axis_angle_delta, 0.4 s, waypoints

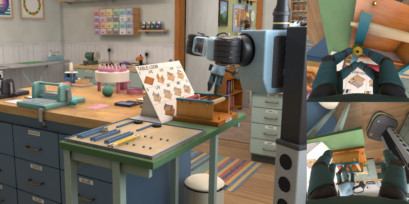R 521 -262 188, -14 46 -88, -95 -30 0, 112, tips 19 -66 131, 19 66 131, -19 66 131, -19 -66 131. L 536 -52 137, 20 15 -97, -66 75 -2, 19, tips 19 17 131, 19 -19 132, -19 -6 128, -19 7 128. Base. Camera -1029 1111 435, 87 -46 -18, -46 -89 0

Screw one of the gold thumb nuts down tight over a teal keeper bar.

right position: 0.0 0.0 0.0; rotation: -0.88 0.48 -0.03 0.1; thumb: 0.0 0.0 0.0; index: 0.0 0.0 0.0; ring: 0.0 0.0 0.0
left position: 0.2 0.0 -0.1; rotation: -0.01 0.01 -1.00 2.9; gripper: 3.9; thumb: 0.0 1.1 0.0; index: 0.0 -0.9 0.0; middle: 0.0 -1.7 0.2; ring: 0.0 1.6 0.2
base: 0.0 0.0 0.0
